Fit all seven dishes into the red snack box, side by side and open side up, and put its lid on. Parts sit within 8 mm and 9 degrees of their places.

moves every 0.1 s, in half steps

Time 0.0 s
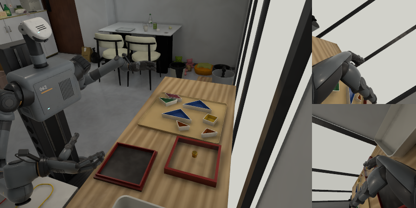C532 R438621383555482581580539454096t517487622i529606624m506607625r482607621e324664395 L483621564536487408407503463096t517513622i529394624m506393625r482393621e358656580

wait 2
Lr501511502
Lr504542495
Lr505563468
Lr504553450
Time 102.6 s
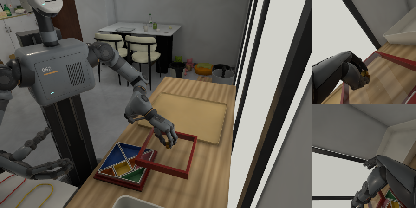C532 R429592352577482562563539433096t517487622i529606623m506607625r482607621e324635397 L510655420525595481422532554016t516468623i525436625m506437624r487458557e473631532

L394498495498498500500e468530489
L394498493e467530483
L394500493500498500500e467528479
L396504492500498500500e465528477
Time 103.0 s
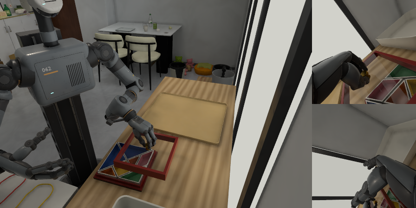C532 R429592352577482562563539433096t517487622i529606623m506607625r482607621e324635397 L487656418526594480422533553016t516468623i525436625m506437624r487458557e465637529

L400508494498498500500e463528476
L412512494e465524479
L426516495500498500500e469520481
L446514496
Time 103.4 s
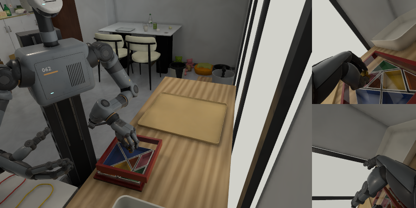C532 R429592352577482562563539433096t517487622i529606623m506607625r482607621e324635397 L465659417527594480421534551016t516468623i525436625m506437624r487458557e458643524

L464510498
L482504499
L494502500500500502500
hold
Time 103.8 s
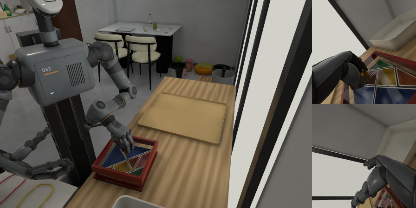C532 R429592352577482562563539433096t517487622i529606623m506607625r482607621e324635397 L462660417527594480421533551016t516468623i525436625m506437624r487458557e455644523

hold
L496504500500502498500
L492512500t507464482m500518491r500499500
L494516500
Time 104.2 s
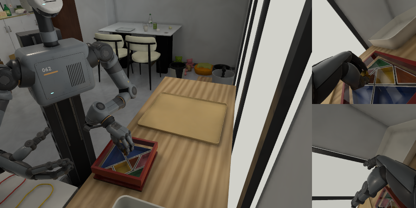C532 R429592352577482562563539433096t517487622i529606623m506607625r482607621e324635397 L461662417527594480421534552016t517468623i525436625m506437624r486457556e455644523

L496514500
L498514502
L500512502
L500512500
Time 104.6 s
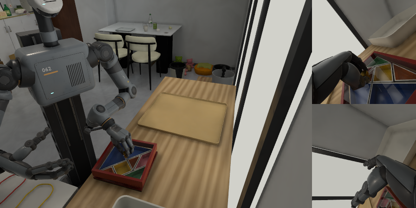C532 R429592352577482562563539433096t517487622i529606623m506607625r482607621e324635397 L461666417527594480421534552015t517468623i525435625m506437624r486457556e455644524

L500512500
L498514500
L500520502
L500522502502500500500
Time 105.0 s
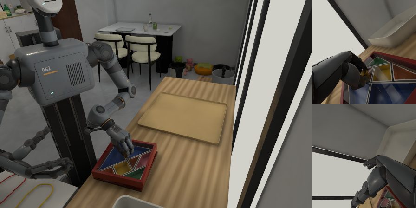C532 R429592352577482562563539433096t517487622i529606623m506607625r482607621e324635397 L461666417528594479422535551015t518467622i525434625m506436624r486457556e454644525

L502524502t505466483i498523491
hold
hold
L502506500
L502490502e508498496
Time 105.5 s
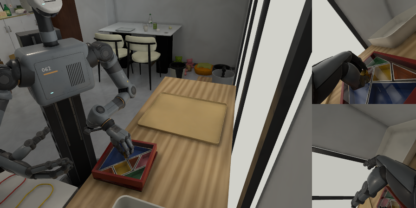C532 R429592352577482562563539433096t517487622i529606623m506607625r482607621e324635398 L461666417527594479422535552015t518467622i525434625m506436624r486457556e454644525

L502482500
L500480500t504465483i498522492m500517492
L498482502
L498484502
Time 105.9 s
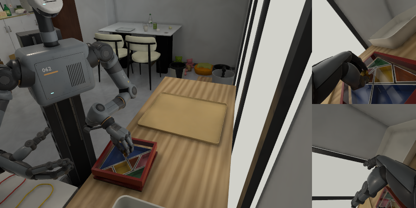C532 R429592352577482562563539433096t517487622i529606623m506607625r482607621e324635397 L461663417527594480422534552015t517467622i525435625m506436624r486457556e455644524

L500490500
hold
hold
hold
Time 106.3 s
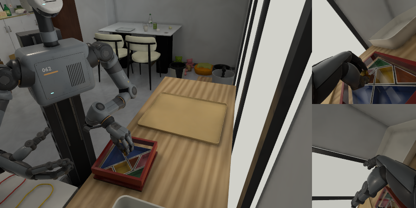C532 R429592352577482562563539433096t517487622i529606623m506607625r482607621e324635397 L461662417527594480421534552015t517467622i525435625m506436624r486457556e455644523

L498498502498502500500
L498500502496502500500
L498506502496502498500
L500512502
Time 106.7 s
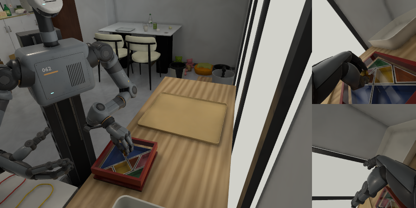C532 R429592352577482562563539433096t517487622i529606623m506607625r482607621e324635397 L461663417527594478422535552015t517468622i525435625m506436624r486457556e455643525

L500514502
L500512500
L500512500t506465483
L500512500
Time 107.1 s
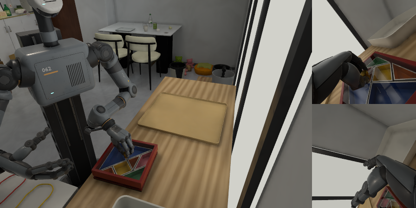C532 R429592352577482562563539433096t517487622i529606623m506607625r482607621e324635397 L461666417528593477423536552015t517468622i525435625m506436624r486457556e455643526

L500512500
L500512500
L500508500
L498504502
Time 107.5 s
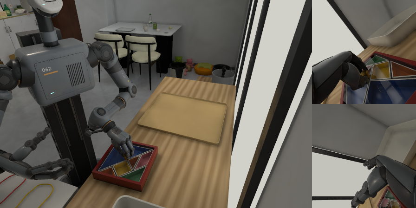C532 R429592352577482562563539433096t517487622i529606623m506607625r482607621e324635397 L461669417527593477423535552015t517468622i525435625m506436624r486457556e455643526

L500502502
L500500500
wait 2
L500500500t505472488i499516494m500513494
Lt502490497i500506498m500505498
Lt500501500i500499500m500499500
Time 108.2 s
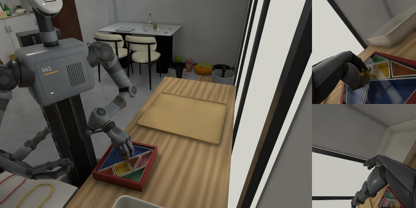C532 R429592352577482562563539433096t517487622i529606623m506607625r482607621e324635397 L461669417528593477423536552017t517468622i525434625m506436624r486457556e455643526

Lt500501500i500499500m500499500
Lt500502500i500499500m500499500
L500502500t500502500i500498500m500498500
Lt500508500i500495500m500495500r500501502
Lt500509501i501495500m500493500r500501505
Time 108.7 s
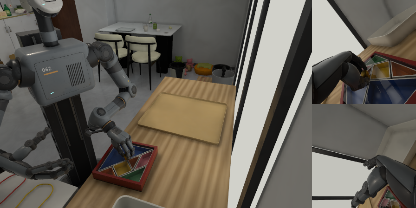C532 R429592352577482562563539433096t517487622i529606623m506607625r482607621e324635397 L461669417528593477422536552024t517471622i526430625m506431624r486458557e455643526

Lt500511501i500498500m500495500r500501505
Lt499510502m500499500r500501505
L500502500t499514502i500499500m500499500r500501505
L500496502t499517502i500496500m500496500r500501504
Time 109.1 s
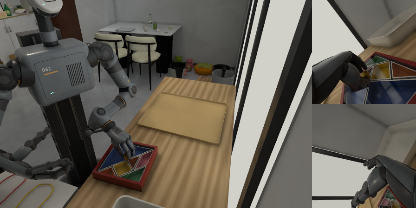C532 R429592352577482562563539433096t517487622i529606623m506607625r482607621e324635397 L461669417528593477422536552032t517476623i526428625m506428624r487459564e455643526

L498488502t499517501m500496500r500501503
L498468504t499515500e506498494
L498444504t500507500e508498492
L496426510t500495500e506500490
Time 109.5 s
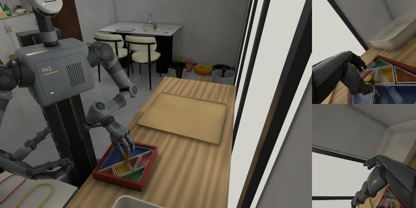C532 R429592352577482562563539433096t517487622i529606623m506607625r482607621e324635397 L461660418528593477422536552051t516492624i526424625m506424624r487460566e456643525

L493418516t500491500e503502488
L491422522t500492500e502502490
L491432524e500502492
L493450522e500500494
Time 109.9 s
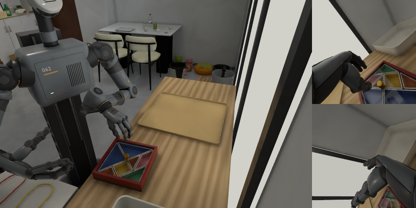C532 R429592352577482562563539433096t517487622i529606623m506607625r482607621e324635397 L459644422528593477422536552042t517483624i526424625m506424624r487460566e456643523

L495466518t500499500
L496484510
hold
L500500500
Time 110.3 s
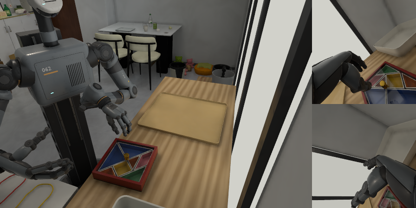C532 R429592352577482562563539433096t517487622i529606623m506607625r482607621e324635397 L458641424528593477422536552042t517483624i526424625m506424624r487460566e456643523

hold
hold
hold
hold
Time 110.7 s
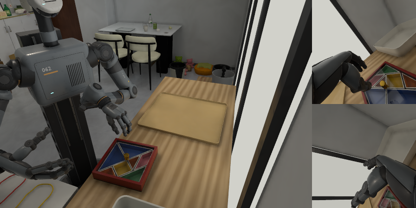C532 R429592352577482562563539433096t517487622i529606623m506607625r482607621e324635397 L458641424528593477422536552042t517483624i526424625m506424624r487460566e456643523

hold
hold
hold
hold
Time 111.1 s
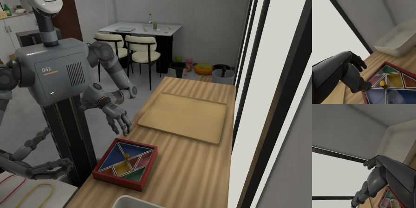C532 R429592352577482562563539433096t517487622i529606623m506607625r482607621e324635397 L458641424528593477422536552042t517483624i526424625m506424624r487460566e456643523

done
